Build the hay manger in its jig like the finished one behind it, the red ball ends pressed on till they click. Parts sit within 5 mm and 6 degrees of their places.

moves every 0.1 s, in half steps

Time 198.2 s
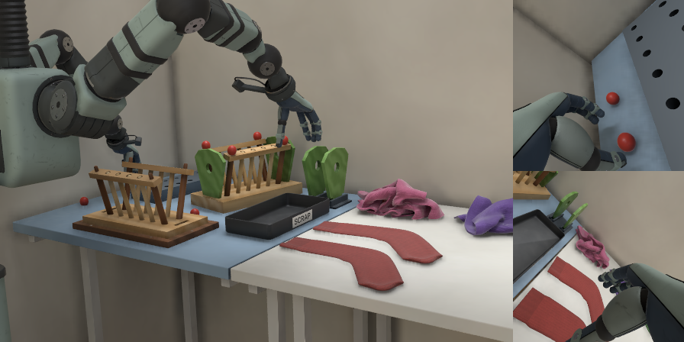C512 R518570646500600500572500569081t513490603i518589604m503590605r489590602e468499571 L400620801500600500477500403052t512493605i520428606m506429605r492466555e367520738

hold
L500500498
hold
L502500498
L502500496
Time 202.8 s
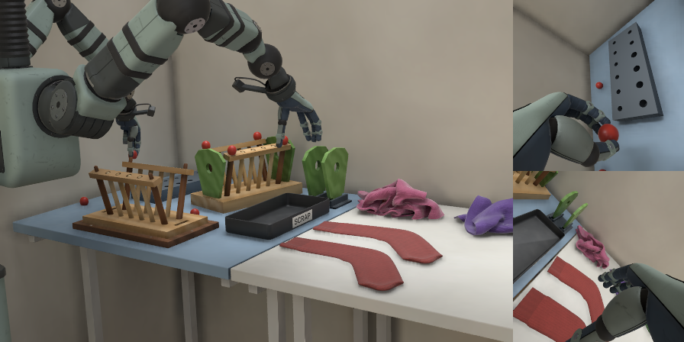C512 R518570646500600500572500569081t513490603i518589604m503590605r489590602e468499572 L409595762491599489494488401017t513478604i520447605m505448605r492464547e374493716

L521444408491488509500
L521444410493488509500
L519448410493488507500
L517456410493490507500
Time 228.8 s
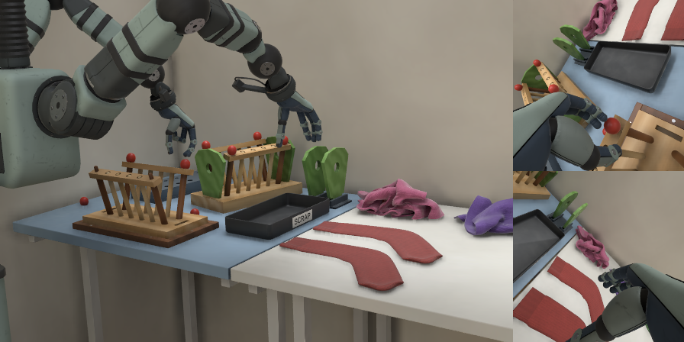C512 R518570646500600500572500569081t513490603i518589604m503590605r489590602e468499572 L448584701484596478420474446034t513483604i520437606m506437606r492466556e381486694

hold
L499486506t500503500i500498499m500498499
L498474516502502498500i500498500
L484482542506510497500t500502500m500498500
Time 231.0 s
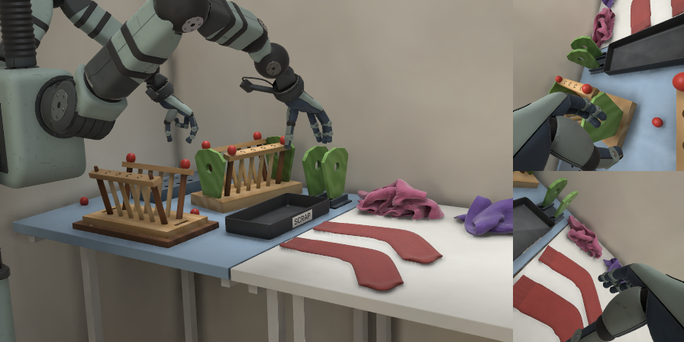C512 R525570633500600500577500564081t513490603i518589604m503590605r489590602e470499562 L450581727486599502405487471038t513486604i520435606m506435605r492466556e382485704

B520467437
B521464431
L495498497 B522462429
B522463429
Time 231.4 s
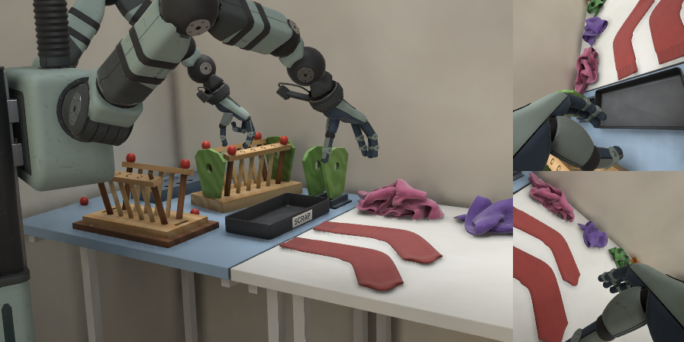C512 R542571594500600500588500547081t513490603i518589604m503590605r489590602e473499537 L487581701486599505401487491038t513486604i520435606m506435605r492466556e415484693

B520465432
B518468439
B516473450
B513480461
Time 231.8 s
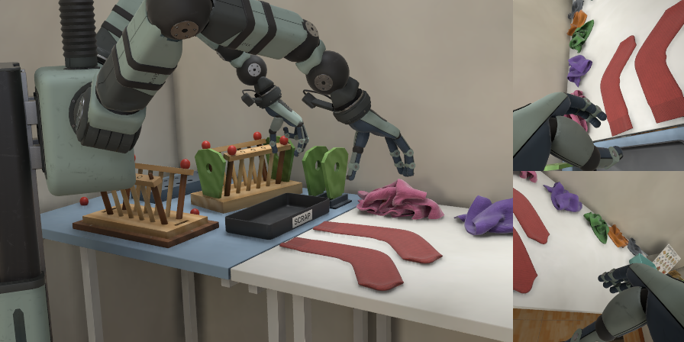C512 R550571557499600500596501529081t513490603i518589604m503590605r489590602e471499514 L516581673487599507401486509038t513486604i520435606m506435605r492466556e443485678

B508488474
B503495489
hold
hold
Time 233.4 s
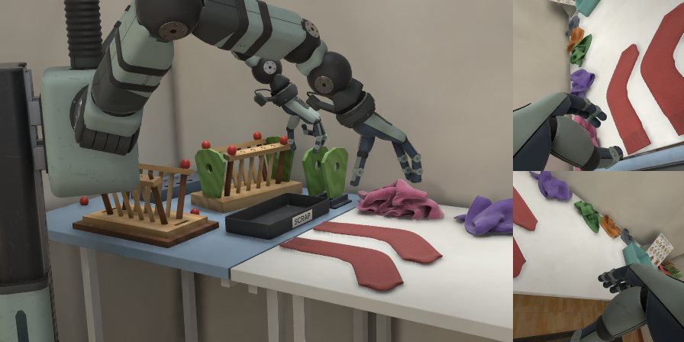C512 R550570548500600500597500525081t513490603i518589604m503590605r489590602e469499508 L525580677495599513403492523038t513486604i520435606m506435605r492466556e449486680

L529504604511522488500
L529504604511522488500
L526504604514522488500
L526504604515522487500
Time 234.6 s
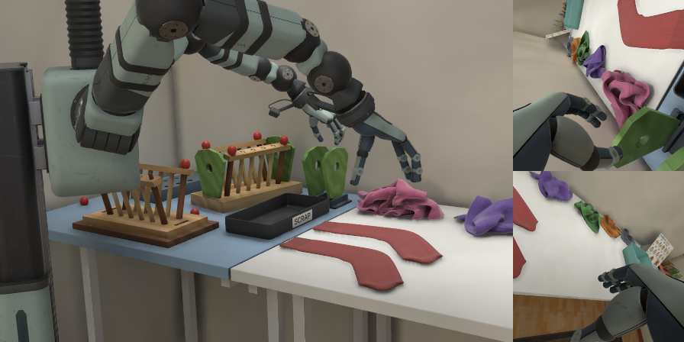C512 R550570548500600500597500525081t513490603i518589604m503590605r489590602e469499508 L544587736525591534419500559038t513486604i520435606m506435605r492466556e457516708

hold
hold
hold
hold
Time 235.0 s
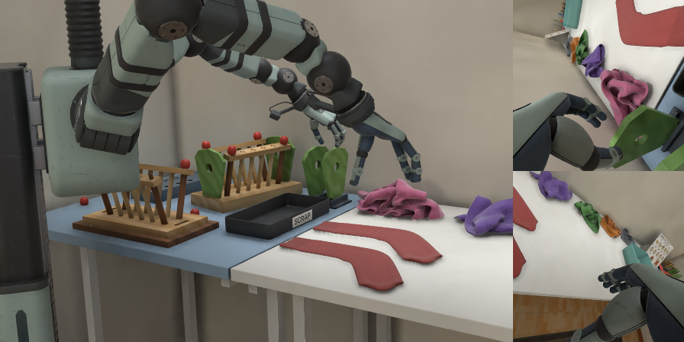C512 R549570548500600500597500525081t513490603i518589604m503590605r489590602e469499508 L545588737525591534419500559038t513486604i520435606m506435605r492466556e457517707

hold
L499502498
hold
L498500497
hold
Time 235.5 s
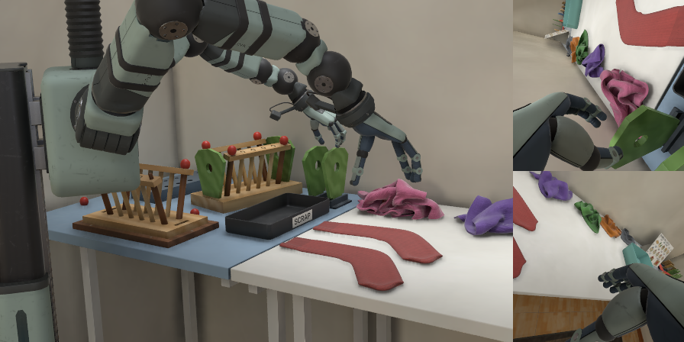C512 R550570548500600500597500525081t513490603i518589604m503590605r489590602e469499508 L545588737525591534419500559038t513486604i520435606m506435605r492466556e458517707

hold
hold
L502520503497500500500t500497500i500504500m500504500
L507538507t500495500i500506500m500505500
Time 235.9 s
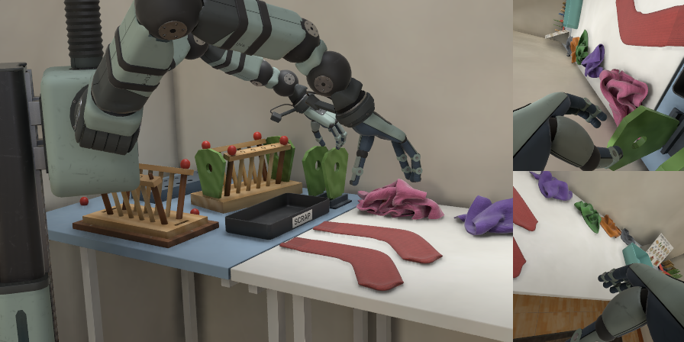C512 R549570548500600500597500525081t513490603i518589604m503590605r489590602e469499508 L546591737525591533419500559035t513485604i520437606m506437606r492466556e458519708

L508546511i500506500m500506500
L508542511t500496500i500506500m500506500
L503526508t500496500i500506500m500506500
Li500506500m500506500
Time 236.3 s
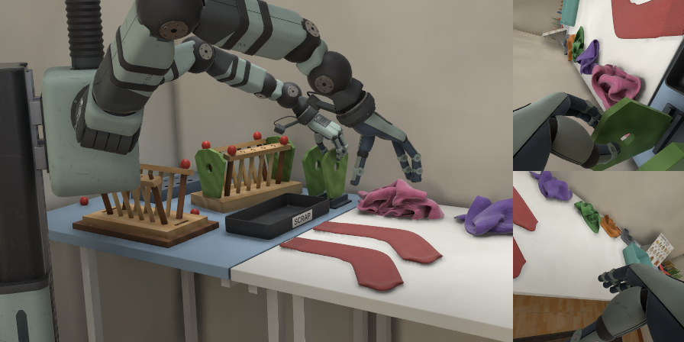C512 R550570548500600500597500525081t513490603i518589604m503590605r489590602e469499508 L548598739525591533419501559023t513480604i520445606m506444606r492466556e460527709

Lt500497500i500506500m500506500
Lt500496500i500506500m500506500
Li500506499m500506499
Lt500496500i500507499m500506499
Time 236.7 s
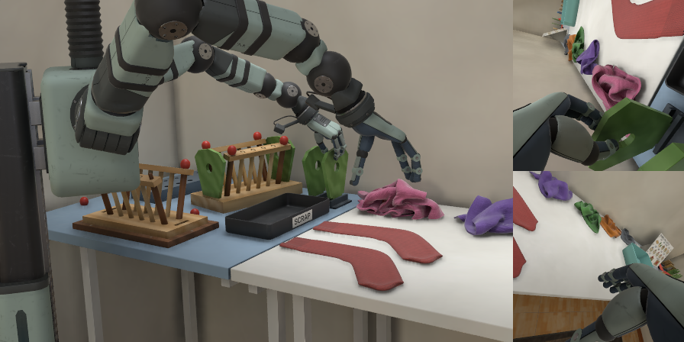C512 R549570548500600500597500525081t513490603i518589604m503590605r489590602e469499508 L548598739525591533419501559012t513476604i520452605m506451605r492466556e460527709

Lt500496500i500506500m500506500
Lt500496500
Lt499500500i499500500m500505500
Lt500495499i499502499m500501499
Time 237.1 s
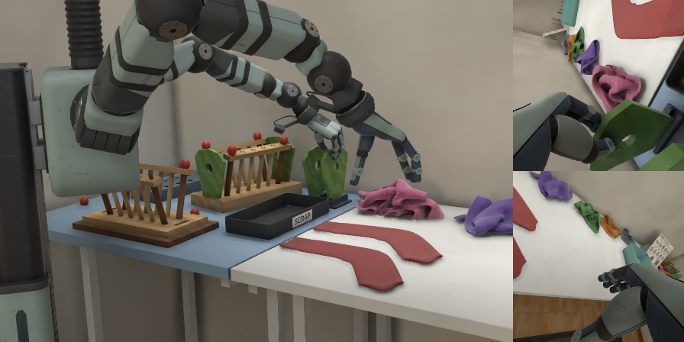C512 R549570548500600500597500525081t513490603i518589604m503590605r489590602e469499508 L548598739525591533419501559008t513476605i520455606m506456606r492466556e460527709

Lt501491497i499504498m499502498r500500498
Lt501486496i499505498m499503497
Lt501488496r500500497
Lt501488497i499507498m500506497
L497498500r500500498
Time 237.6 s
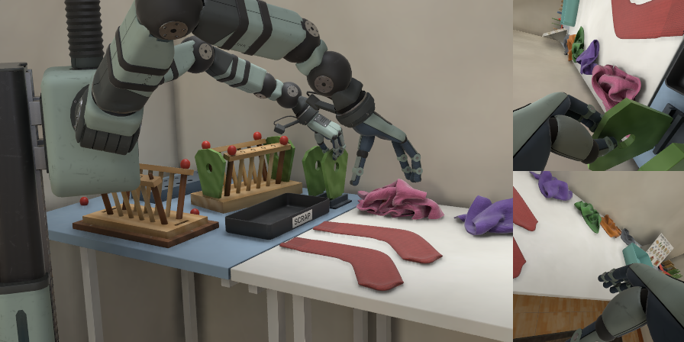C512 R550570548500600500597500525081t513490603i518589604m503590605r489590602e469499508 L548598739525591533419501559006t513473604i520455606m505455605r492466553e460527709

L499482498t501489497r500500498
L497460500r500500498
L494436495496496498500
L485424489493488497500t501488496r500500498
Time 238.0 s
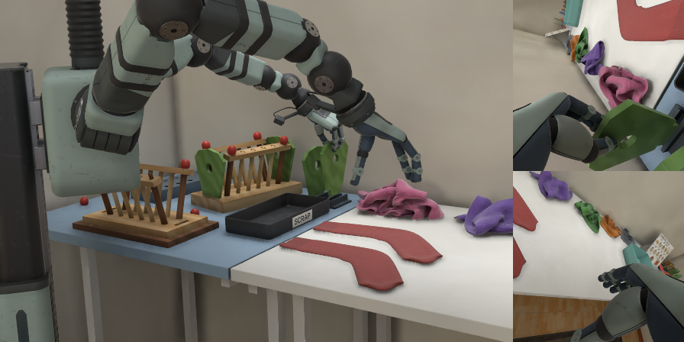C512 R550570548500600500597500525081t513490603i518589604m503590605r489590602e469499508 L548590739525591532419502558006t513474605i521456606m506455605r492466551e459522709

L470426475487470495500
L454440459478456493500
L444462451475448493500r500499498e442416484
L444482451477444494500e447432484
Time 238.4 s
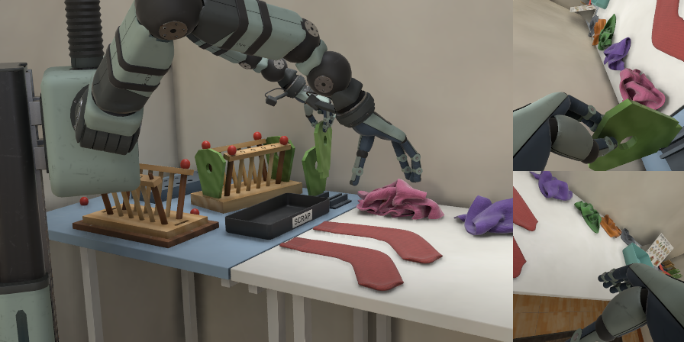C512 R549570548500600500597500525081t513490603i518589604m503590605r489590602e469500508 L539577731521594526406512531006t513473604i521456606m506455605r492466549e448502705

L444496451476442497500
L444500451476442497500
L444498451479442498500r500499499
L446496450480442499500
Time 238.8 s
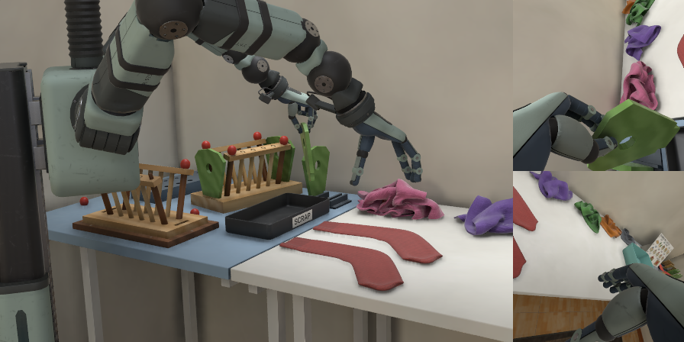C512 R550570548500600500597500525081t513490603i518589604m503590605r489590602e469499508 L527576720513598517402516485006t513473604i521456606m506455605r492465548e440491700

L444498451480442502500
L443498454481442504500
L441498458482440505500
L440498459483440507500
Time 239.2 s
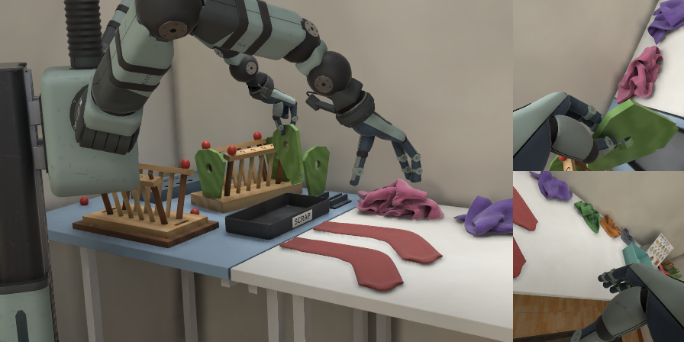C512 R550570548500600500597500525081t513490603i518589604m503590605r489590602e469499508 L514576710506600507418509443006t513473604i521456606m506455605r492464547e439484689

L439498462486440508500
L439498465486440508500
L437498466487440509500
L435500470486440512500t502488497i497507497
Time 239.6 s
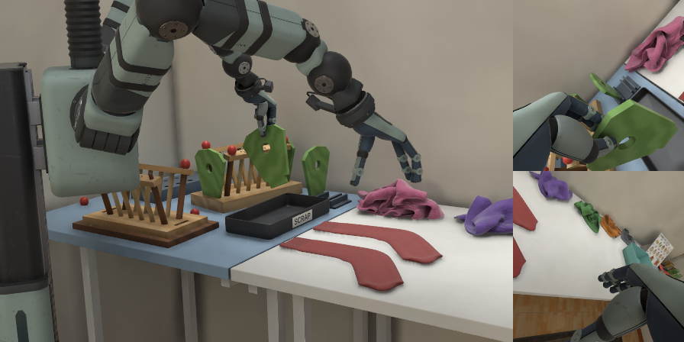C512 R550570548500600500597500525081t513490603i518589604m503590605r489590602e469499508 L502575703499600499447499415006t513473604i521456606m506455605r492464547e439480678

L434500473488438514500
L433500474489440515500
L431500475492440516500
L431500478493442517500
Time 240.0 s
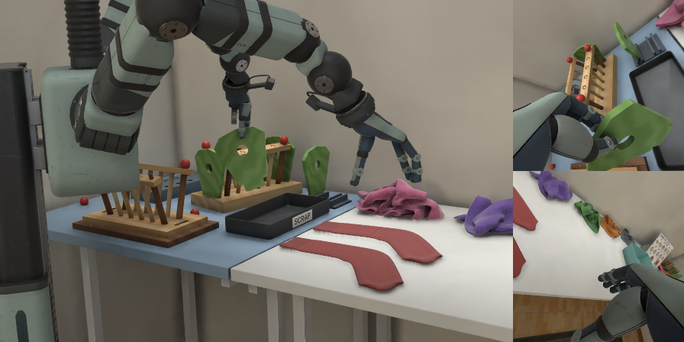C512 R550570548500600500597500525081t513490603i518589604m503590605r489590602e469499508 L486574695491599487496487401006t513474605i519456606m506456605r492464547e439478673

L429500479492442520500
L429500482493442522500
L429500482496442522500
L429502482497442524500
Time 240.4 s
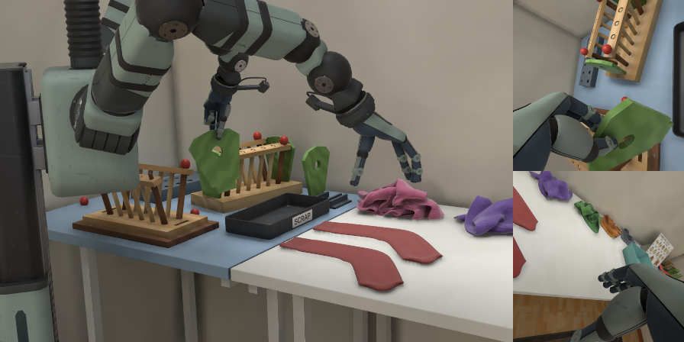C512 R550570548500600500597500525081t513490603i518589604m503590605r489590602e469499508 L471574691483596478541486410006t514474605i519456606m506456605r492464547e439478673

L429506482497444527500
L429516482497446527500
L438542485499454523500
L451564490499464520500
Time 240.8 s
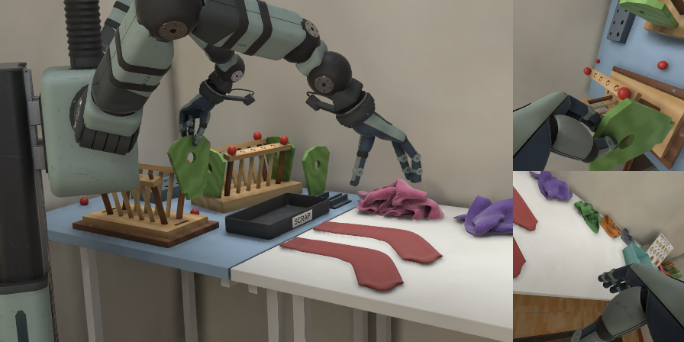C512 R549570548500600500597500525081t513490603i518589604m503590605r489590602e469499508 L456577686476592469575497434006t514474605i519456606m506456605r492464547e442482680

L472564495499480513500
L489552498500492503500
L494530499
hold
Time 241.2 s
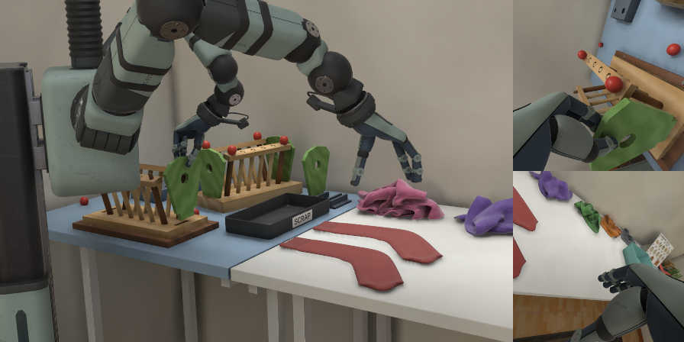C512 R550570548500600500597500525081t513490603i518589604m503590605r489590602e469499508 L452588685475591466581501441006t514474605i519456606m506456605r492464547e448489687

hold
hold
hold
hold
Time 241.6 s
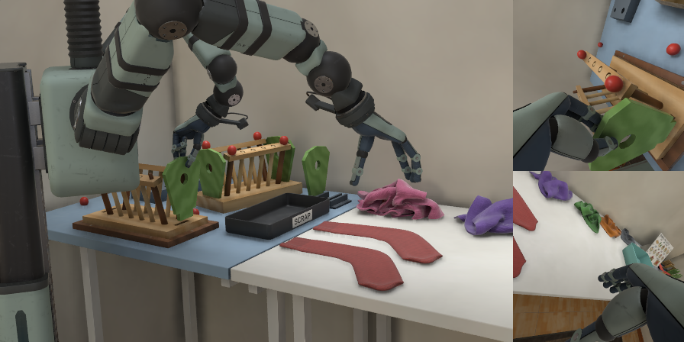C512 R550570548500600500597500525081t513490603i518589604m503590605r489590602e469499508 L452588685475591466581500441006t514474605i519456606m506456605r492464547e448489687

L500502503
hold
Lt501487496i499506497m499504498
hold
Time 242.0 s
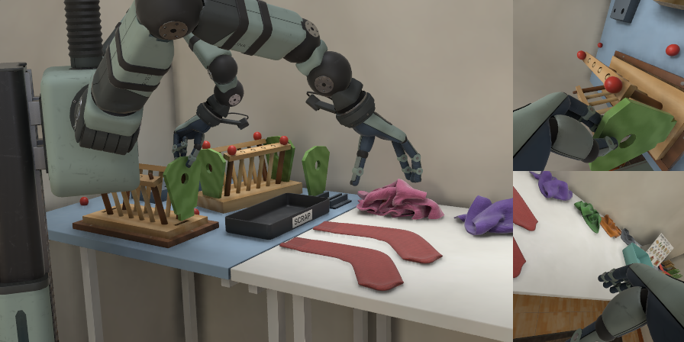C512 R550570548500600500597500525081t513490603i518589604m503590605r489590602e469499508 L453588685475591466581500441006t513474605i519456606m506456605r492464547e448489687

hold
L490504500503502498500
L483506500504502495500
L477506499505502494500
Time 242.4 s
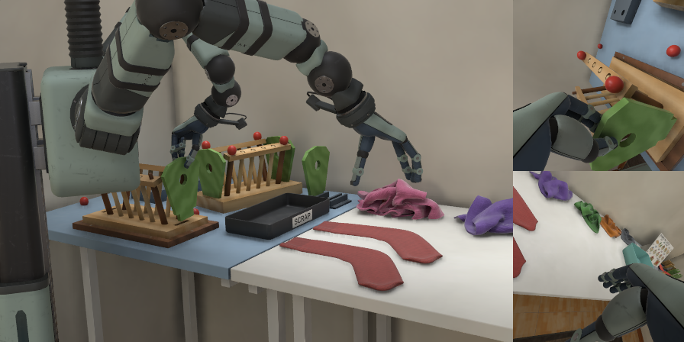C512 R550570548500600500597500525081t513490603i518589604m503590605r489590602e469499508 L452588685475591468580500440006t513473605i520455605m505455605r492464547e447488688

L480506499505504494500
L487506499
hold
L498502501
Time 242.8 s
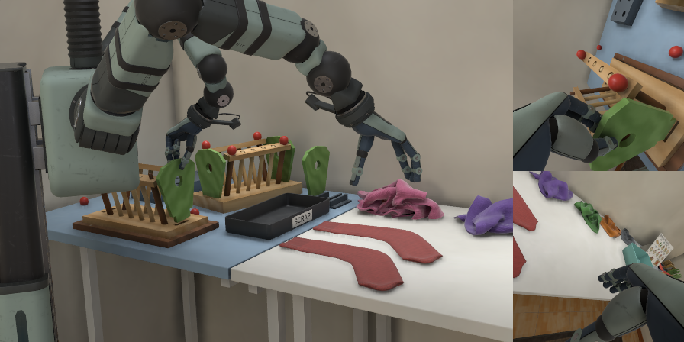C512 R549570548500600500597500525081t513490603i518589604m503590605r489590602e469499508 L449589685478593471579499439006t513473605i520455605m505455605r492464547e446487688

hold
hold
L496502498
L495504496
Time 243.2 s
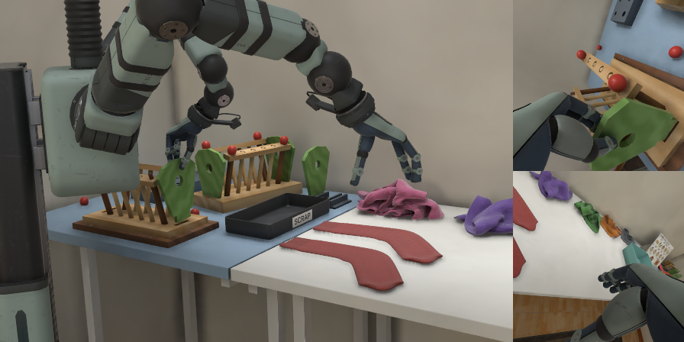C512 R550570548500600500597500525081t513490603i518589604m503590605r489590602e469499508 L449589685478593471579499439006t513473605i520455605m505455605r492464547e446487688

L495508496
L497512500
L498510501497498500500
L497506502494498502500
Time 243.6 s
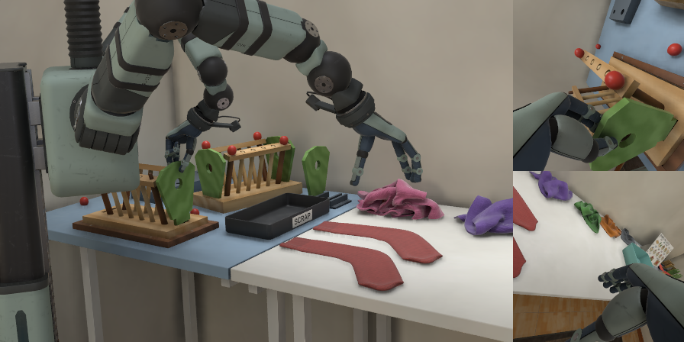C512 R550570548500600500597500525081t513490603i518589604m503590605r489590602e469499508 L448591685478593470579499439006t513473605i520455605m505455605r492464547e447488689

L498508504
L499510506495500503500
L500510507495500503500
L503510508495500503500
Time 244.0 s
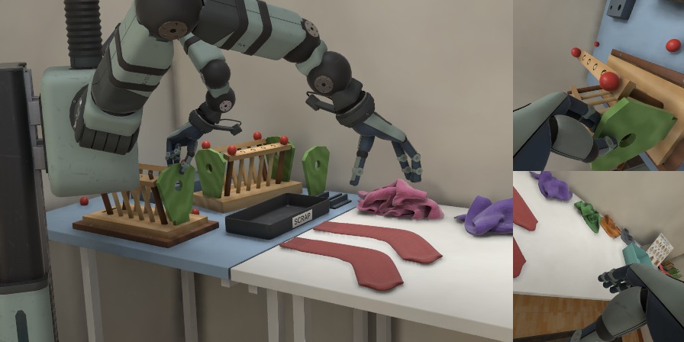C512 R549570548500600500597500525081t513490603i518589604m503590605r489590602e469499508 L448592685476591466580499440006t513473605i520455605m505455605r492464547e448490690

L503512508497500502500
L502512506497500502500
L502512506495500503500
L502512506
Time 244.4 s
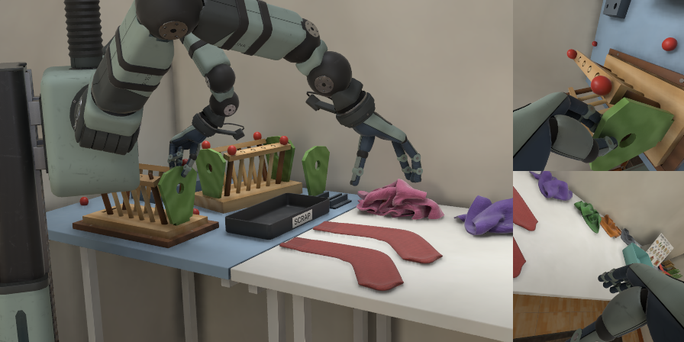C512 R550570548500600500597500525081t513490603i518589604m503590605r489590602e469499508 L450595687474589463580499440006t513473605i520455605m505455605r492464547e451492691

L501512504498500501500
L500508503498500501500t500488496i499506498
hold
hold
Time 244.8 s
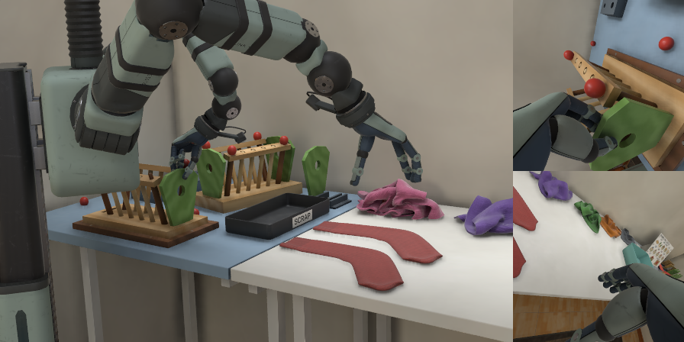C512 R550570548500600500597500525081t513490603i518589604m503590605r489590602e469499508 L450596687473588462580499440006t513473604i520455605m505455605r492464547e452494691

hold
hold
hold
L497502500
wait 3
Lt500495499i499503499m500502499
L498500501t500501500i500499500m500499500
hold
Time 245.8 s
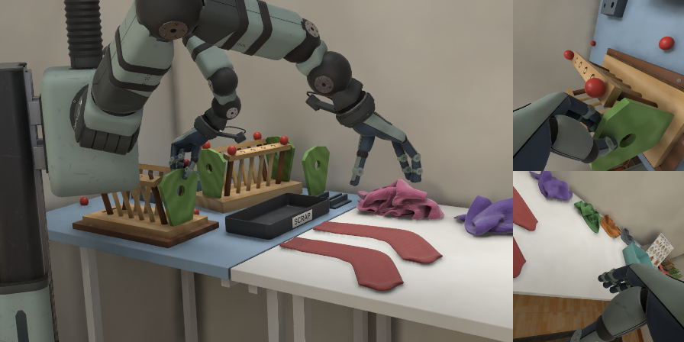C512 R550570548500600500597500525081t513490603i518589604m503590605r489590602e469499508 L450596687473588462580499440008t513474605i520454606m505454605r492464547e452494691

L498496501i500499500m500499500
L498488501t500501500i500499500m500499500
L497476500t500501500i500498500m500498500
L497458500t500505500i500495500m500494500r500500501
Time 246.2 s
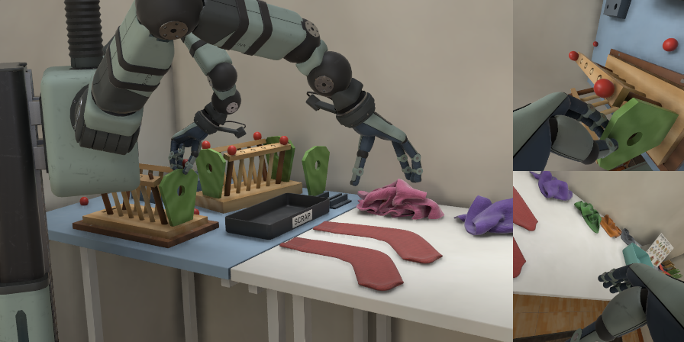C512 R550570548500600500597500525081t513490603i518589604m503590605r489590602e469499508 L450593687473588462580499440010t513475605i520453606m505453605r492464547e450492690

L501446502499504498500t500508500i500489500m500489500r500501504
L515444511499520488500t500510500i500487500m500487500
L532452524499536478500t500510500i500486500m500487500r500501505
L543472531499546474500t500506500r500501505
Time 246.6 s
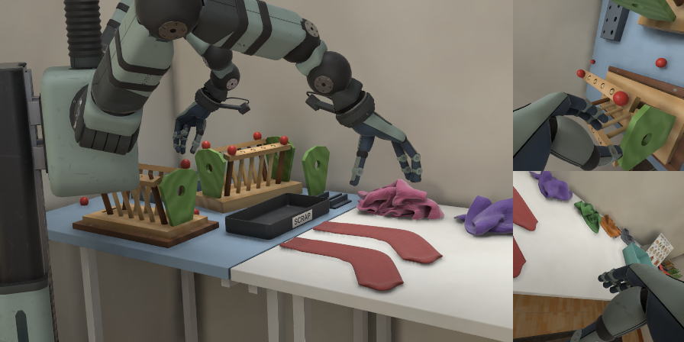C512 R549570548500600500597500525081t513490603i518589604m503590605r489590602e469499508 L455580691476591466567490426035t513486605i520438606m505438605r492466552e442483683

L549492534500552473500t500502500e477482484
L551502538503556473500e479488495
L551504538503556473500t500499500r500500501e479490498
L550504536504558475500r500500501
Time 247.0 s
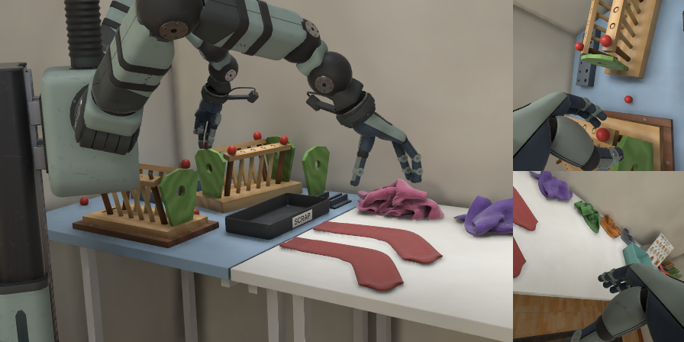C512 R550571548500600500597500525081t513490603i518589604m503590605r489590602e469499508 L466580698482595475533482407039t513487605i520435606m505435605r492466555e437480681

L550502536506558477500
L550502536507556478500
L550502536507558478500
L548502537508558480500
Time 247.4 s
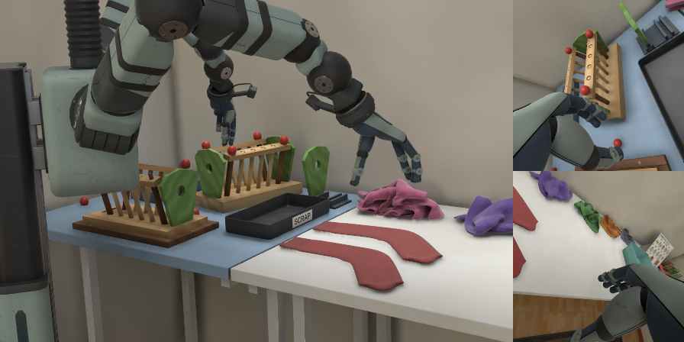C512 R550570548500600500597500525081t513490603i518589604m503590605r489590602e469499508 L479580707490599487481485403039t513486605i520435606m505435605r492466555e433479684

L548504537510558483500
L548504537511560485500
L550502536512560486500
L550502536512560486500
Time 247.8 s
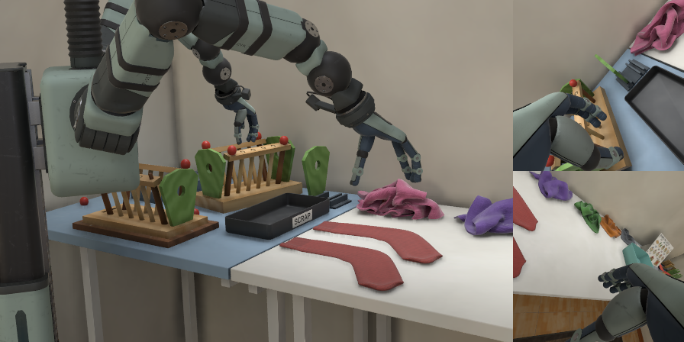C512 R550570548500600500597500525081t513490603i518589604m503590605r489590602e469499508 L491580715498600498440497420039t513486605i520435606m505435605r492466555e429482693

L548504537514560488500e471528560
L548504537516558491500e474532557
L548504537517558493500
L550504536518560495500
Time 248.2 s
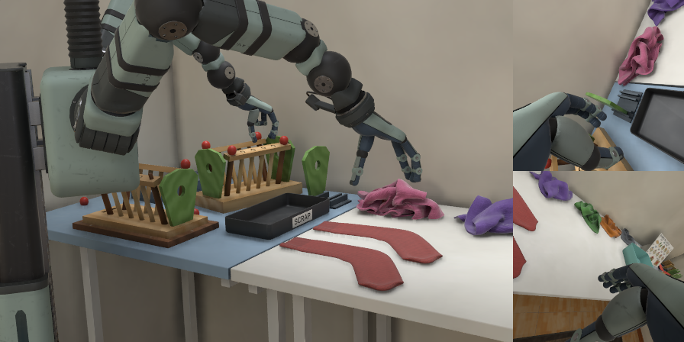C512 R549570548500600500597500525081t513490603i518589604m503590605r489590602e469500508 L502581723506599508412509454039t513486605i520435606m505435605r492466555e425489705

L550504536519560496500
L549504534520560498500
L549502534522560499500
L549502534524558500500
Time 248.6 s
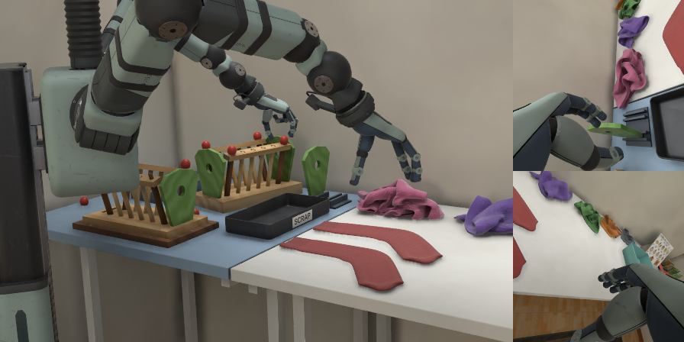C512 R550570548500600500597500525081t513490603i518589604m503590605r489590602e469500508 L513581730512598518401514494039t513486605i520435606m505435605r492466555e426496712

L549504534526558502500
L550504533525558504500
L550504533525556504500
L551512535525554507500
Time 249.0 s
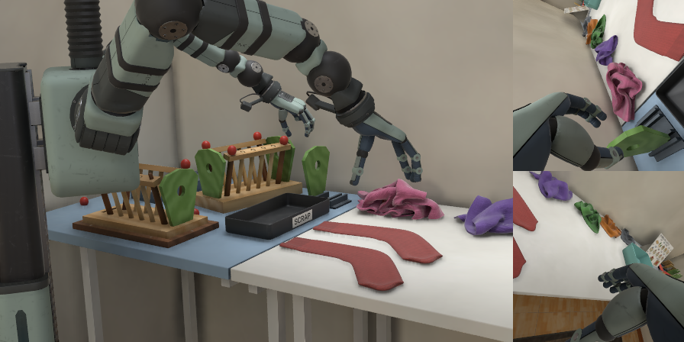C512 R550570548500600500597500525081t513490603i518589604m503590605r489590602e469500508 L526582739521593530410507543039t513486605i520435606m505435605r492466555e436503714

L547520535525548507500
L535530529515530504500
L518536519506510501500
L504524509502502499500
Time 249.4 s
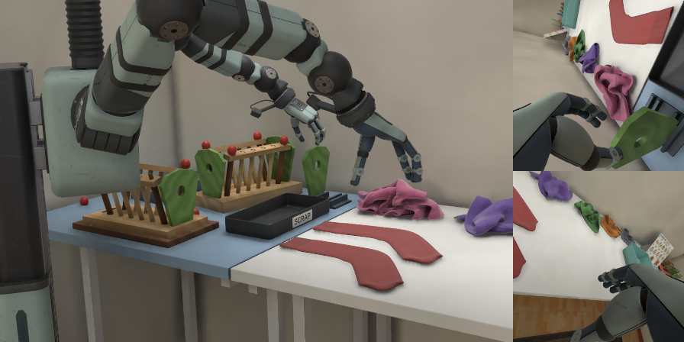C512 R550570548500600500597500525081t513490603i518589604m503590605r489590602e469500508 L533588745524591534420499559039t513486605i520435606m505435605r492466555e446514715

L500506503
L497500500
hold
hold
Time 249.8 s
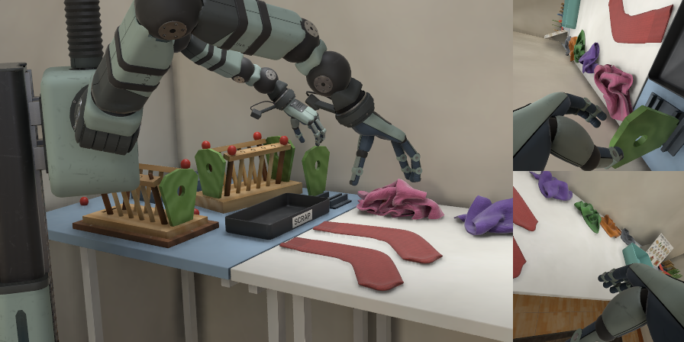C512 R549570548500600500597500525081t513490603i518589604m503590605r489590602e469500508 L533588745525591534420500560039t513486605i520435606m505435605r492466555e446515715

hold
L502520503497500500500t500496500i500504500m500504500
L508538504t500495500i500506500m500505500
L511546509t500495500i500506500m500505500
